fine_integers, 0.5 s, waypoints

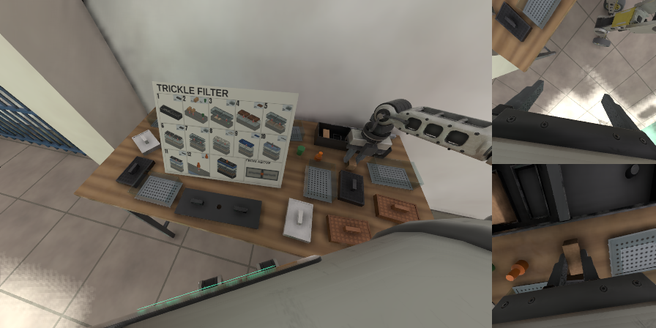R 368 -493 26, 0 0 -100, -47 -88 0, 25. L 260 390 282, 0 0 -100, -100 0 0, 110. Base. Head -15 54. Camera 111 -19 511, 57 -15 -81, -26 -97 0
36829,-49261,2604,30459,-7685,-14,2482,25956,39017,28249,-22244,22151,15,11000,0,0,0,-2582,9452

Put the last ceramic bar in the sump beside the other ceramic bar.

39645,-49759,8764,30413,-7818,17,20,25947,39028,28251,-22244,22151,12,11000,-2,-4,0,-2582,9452
